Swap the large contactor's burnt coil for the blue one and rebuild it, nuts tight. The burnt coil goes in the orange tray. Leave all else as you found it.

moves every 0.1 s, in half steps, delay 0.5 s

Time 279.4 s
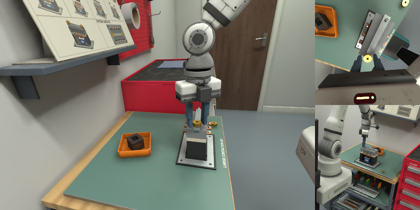C524 R524564355500600500594500533034e590443338

R500500500500546500500
R500500500500586500500
R500500500500612500500
R500500500500618500500
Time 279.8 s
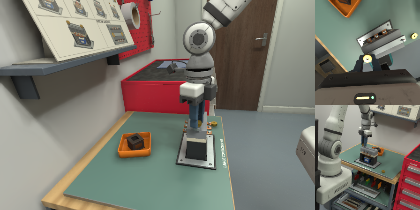C524 R524564355499600500563500578023e590442338

R500500500500618500500
R500500500500618500500
R500500500500618500500
R500500500500618500500
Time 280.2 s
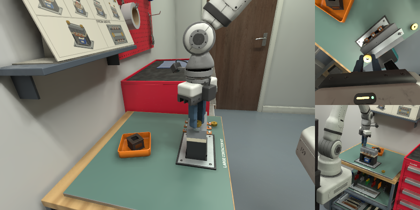C524 R524564355499600500582501557023e590442338

R500500500500618500500
R500500500500618500500
R500500500500618500500
R500500500500618500500
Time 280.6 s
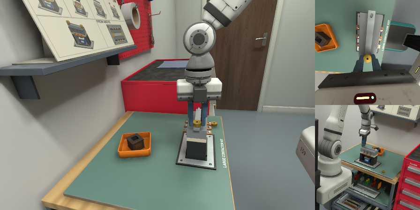C524 R524564355499600500598501480023e590442338

R500500500500616500500
R500500500500616500500
R500500500500618500500
R500500500500618500500
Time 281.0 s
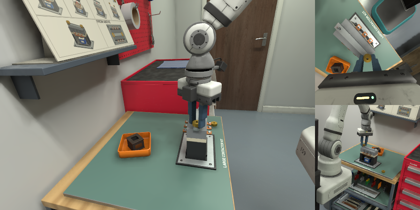C524 R524564355499600501553501415023e590442338

R500500500500618500500
R500500500500618500500
R500500500500618500500
R500500500500618500500
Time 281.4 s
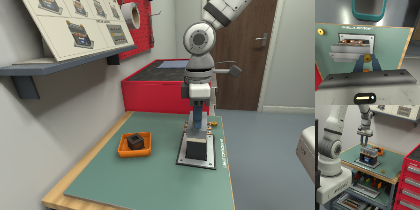C524 R524564355499600501476501403023e590442338

R500500500500618500500
R500500500500618500500
R500500500502618501500
R500500500502612501500
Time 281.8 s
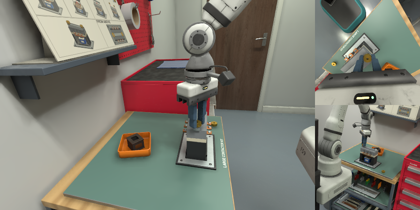C524 R524564355500600501413500450023e590443338

R500500500500576500500
R500500500500536500500
hold
hold
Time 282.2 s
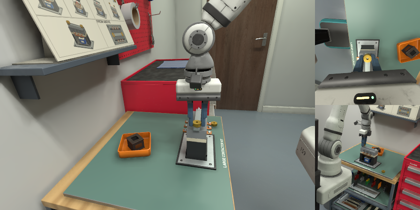C524 R524564355500600500404500528023e589443338

hold
R500500500500504500512
hold
hold
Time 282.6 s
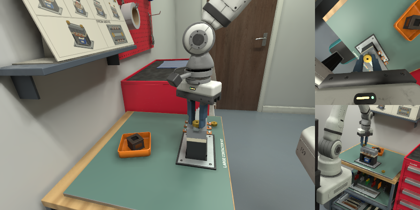C524 R524564355500600500430499571024e590443338

hold
hold
hold
R500486500
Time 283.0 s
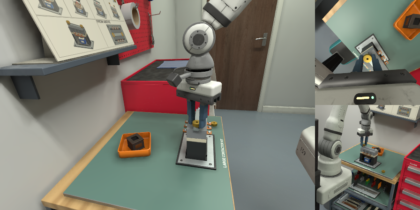C524 R524564355499600501431499572030e590443338

R502470504500496500500
R511450520500476500500
R525442540500452500500
R540454567500422500500
R550476585500400500500
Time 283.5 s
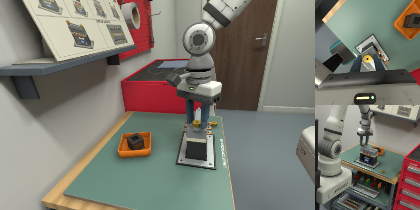C524 R524564355500600501432499573036e590443338

R556500595500390500500
R556516595500388500500
R556530595500386500500
R557544593501386498500
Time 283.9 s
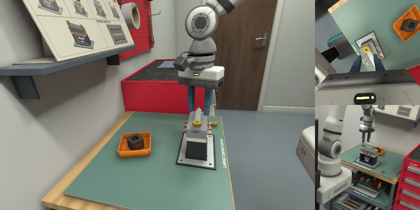C524 R527555360499600501418499557036e596440337

R555560592503392499500
R552574586503400499500
R545588575500412500500
R536600561500424500500
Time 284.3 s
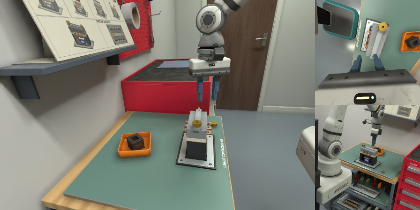C524 R538555379499600500401499486036e601439341

R526600543503446499500
R516590523503468499500
R508568509
R502546504500496500500
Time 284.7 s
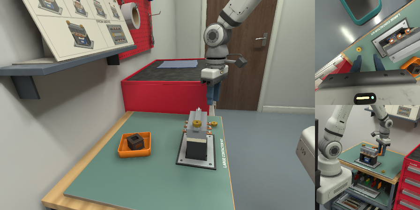C524 R548567397499600500435500424036e598442351

R501522503
R500508500
hold
hold
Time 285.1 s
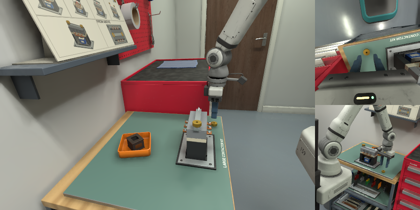C524 R553586404499600500463500407036e589449365

hold
R500512500
R502522501
R503528499
R500522500
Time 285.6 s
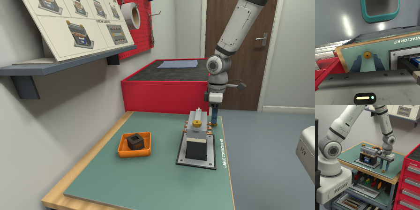C524 R553590405499600500464500407036e586452369

hold
R500504500
hold
R500500500500500500477
R500500500
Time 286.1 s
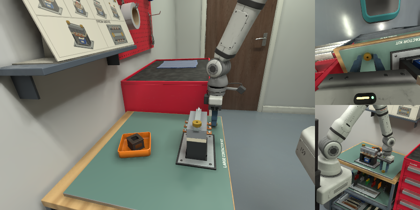C524 R553594405500600500464500407036e584454371

hold
hold
hold
hold
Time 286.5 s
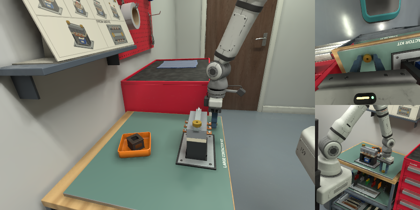C524 R553595404499600500464500407036e584455372

hold
hold
hold
hold
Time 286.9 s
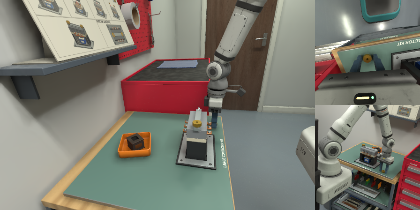C524 R553595404499600500464500407036e584455372

hold
hold
R500484500
R498464499500496500500
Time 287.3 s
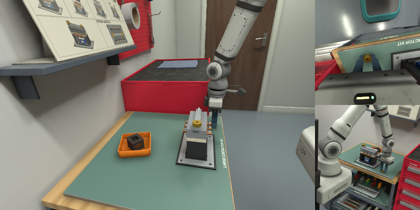C524 R553595404499600500464500407023e584455372

R490434489502480501500
R479414481502460501500
R468402467500434500500
R460404461498416499500
R454414452498402499500
R451422448500396500500
R448432446500390500500
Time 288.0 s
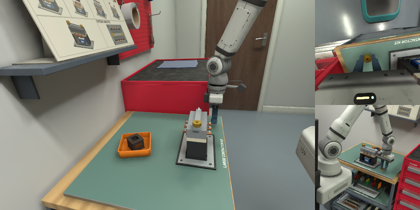C524 R552589404499600500468500405023e587452368

R448442446500388500500
R450460450499396502500
R458480457499410502500
R472500472498440499500
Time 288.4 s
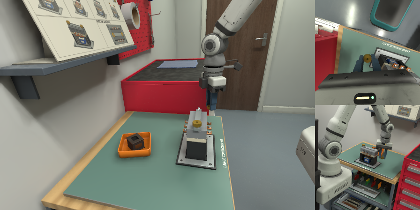C524 R545570396500600500521501402023e594444354

R484514484498466499500
R494514494
hold
hold
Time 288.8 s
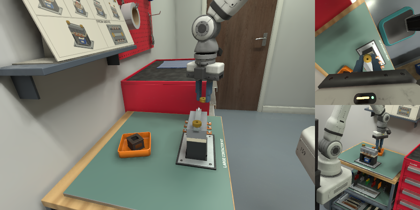C524 R535558386499600501582501443023e596442346

hold
hold
hold
R500500500
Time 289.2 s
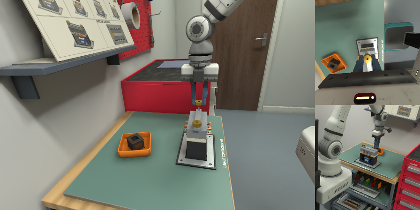C524 R531560382500600500595500470023e593442346

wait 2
R501502503
R502506504
R501512503
R502514501
R500516500
R500514500
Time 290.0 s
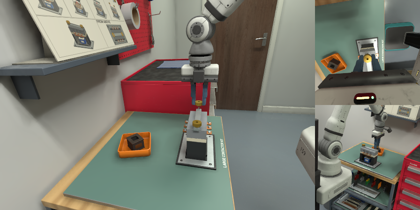C524 R531560382499600500595500469023e593442346

R500510500
hold
hold
hold
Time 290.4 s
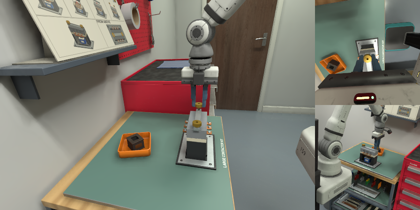C524 R531562382500600500595500469023e592443347

hold
R500504500502544501500
R500504500502590501500
R500504500500618500500
R500504500500620500500
R500504500500620500500
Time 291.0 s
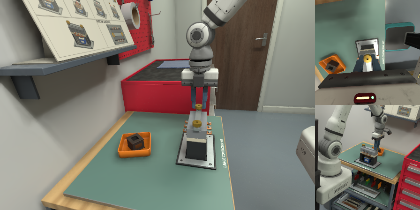C524 R531563382500600500595500469023e591443347

R499504502500620500500
R499504502500622500500
R499504502500622500500
R499504502500620500500
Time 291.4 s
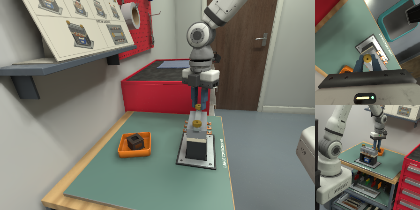C524 R531563382499600500562501422023e591443347

R499504502500620500500
R499504502500620500500
R499504502500622500500
R499504502500622500500
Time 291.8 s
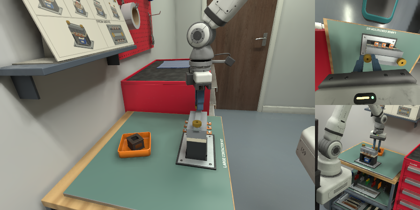C524 R531563382499600500486500401023e591443347

R501504503500620500500
R501504503500620500500
R501504503500620500500
R501504503500622500500
